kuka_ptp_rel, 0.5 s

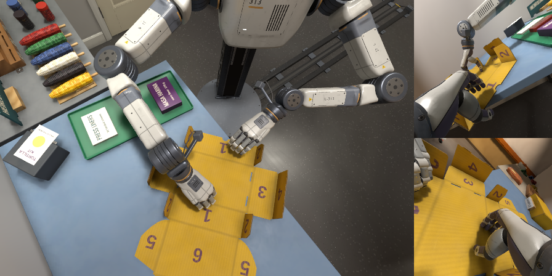R joints 68 46 -69 83 86 -57 -19, 636 -199 817, 0 0 -100, 64 77 0, 45, tips 15 17 124, 21 77 125, 4 77 125, -13 77 122, -28 79 109. L joints 63 34 -88 121 14 -43 59, 470 -68 819, 28 -35 -89, -57 69 -45, 56, tips 15 -11 124, 22 -82 125, 4 -82 125, -13 -82 121, -28 -85 109. Torso joints 587. Base. Camera 735 -216 1537, -36 5 -93, 1 100 5

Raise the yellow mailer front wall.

R: PTP_REL {A1 -0.67, A2 -0.35, A3 -0.06, A4 -0.85, A5 -0.02, A6 0.58, A7 -0.73}
R: GRIP(44.8)
L: PTP_REL {A1 2.74, A2 -1.90, A3 -0.06, A4 -4.97, A5 3.62, A6 2.94, A7 -1.30}
L: GRIP(45.0)
